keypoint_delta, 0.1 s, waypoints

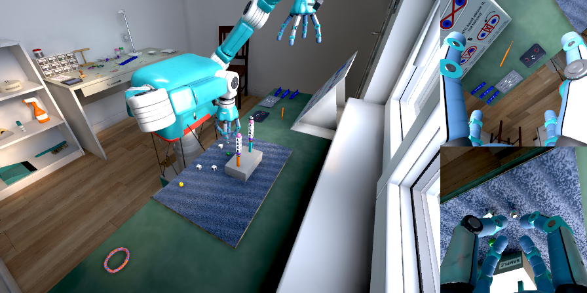R 9 452 684, 0 100 -1, 98 0 -21, 25, tips 0 -19 123, 19 0 123, 0 19 123, -19 0 123. L 282 146 842, 0 100 0, -57 0 -82, 126, tips 0 73 123, 73 0 123, 0 -73 123, -73 0 123. Base. Camera 514, -3 60 80, 100 5 0

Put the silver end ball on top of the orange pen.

R500533502504499499495499501t500502500i498500500m500498500r502500500 L500500501
